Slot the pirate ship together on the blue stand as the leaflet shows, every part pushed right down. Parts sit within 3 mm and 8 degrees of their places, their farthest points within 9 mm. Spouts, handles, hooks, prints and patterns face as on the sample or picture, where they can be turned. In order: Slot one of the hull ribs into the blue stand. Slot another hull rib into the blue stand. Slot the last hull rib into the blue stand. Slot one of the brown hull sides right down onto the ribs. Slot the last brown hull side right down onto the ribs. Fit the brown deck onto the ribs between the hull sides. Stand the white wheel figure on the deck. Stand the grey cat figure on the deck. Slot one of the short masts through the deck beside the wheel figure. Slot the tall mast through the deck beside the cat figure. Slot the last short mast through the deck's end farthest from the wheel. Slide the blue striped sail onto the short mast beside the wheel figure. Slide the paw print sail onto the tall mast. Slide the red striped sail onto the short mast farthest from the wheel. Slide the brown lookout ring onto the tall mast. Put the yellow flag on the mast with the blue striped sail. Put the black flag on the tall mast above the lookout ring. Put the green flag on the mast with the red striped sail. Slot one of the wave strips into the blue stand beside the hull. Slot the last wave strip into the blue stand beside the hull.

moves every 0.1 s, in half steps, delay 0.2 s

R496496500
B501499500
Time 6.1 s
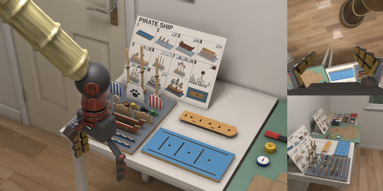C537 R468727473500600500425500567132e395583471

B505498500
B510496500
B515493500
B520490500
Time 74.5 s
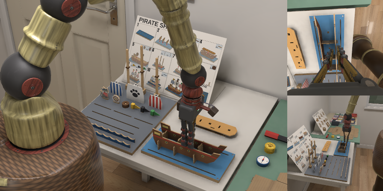C537 R535784561500600500450500414013e498619542

hold
R496496500
R496500500
R496508500
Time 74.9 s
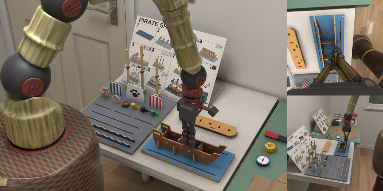C537 R535784561499600500450500414000e498619542

R498518500
R498524500
R498524498
R498524498
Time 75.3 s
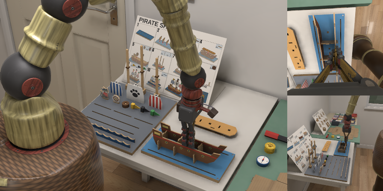C537 R535786561499600500450500414000e499620542

R498524498
R496528498
R496528496
R496526496
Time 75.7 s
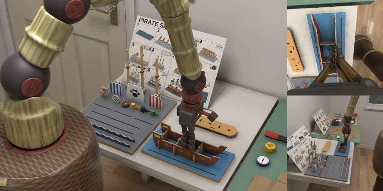C537 R535790561500600500450500414000e501624543

R496520496
R496506498
R496500498
R496498498
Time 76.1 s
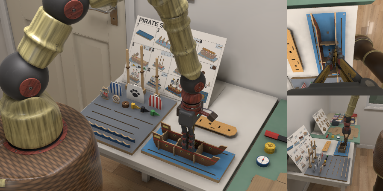C537 R535790561500600500450499414000e501624544

hold
hold
R500488502
R503478514500500500540
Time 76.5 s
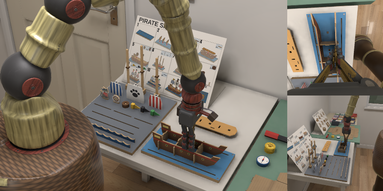C537 R535790561499600500450500414000e500624543

R515474543500500500540
R524480572500500500540
R532488595500500500540
R534496605500500500540
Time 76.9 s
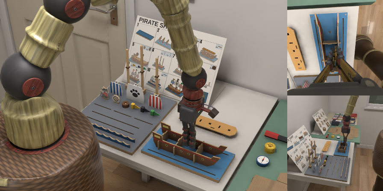C537 R536787565500600500450500414000e499622545

R535500609500500500540
R535500609502500500540
R535500607502500498540
R534502603502500498540
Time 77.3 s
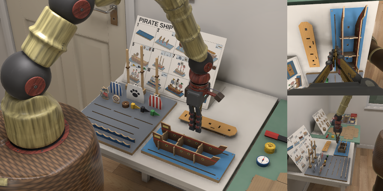C537 R544787586499600499450499414000e499628555

R529516589502500498540
R523528568502500500540
R511534537502500500540
R505528510502500498540
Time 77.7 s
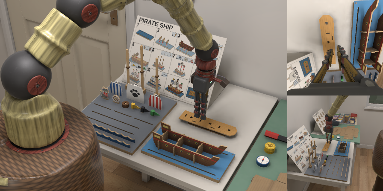C537 R551789607499600499450499414020e499638565

R500514496502500498536
hold
R498496498
hold
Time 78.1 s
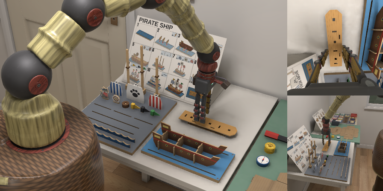C537 R553795612499600499450499414056e500645568

R498500498
R500508498
R500518498
R500524498
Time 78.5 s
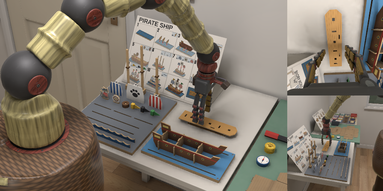C537 R553795612499600500450500414074e500646568

R500522498
R498512498
hold
hold
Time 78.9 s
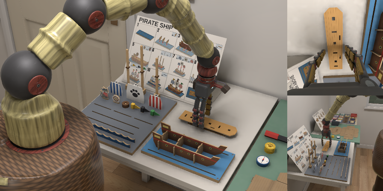C537 R553800612499600500450499414074e501650569

R498496498500500500474
hold
hold
hold
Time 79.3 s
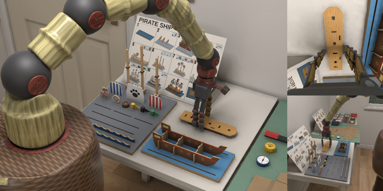C537 R553800612499600500450500414074e501650569

hold
hold
hold
hold
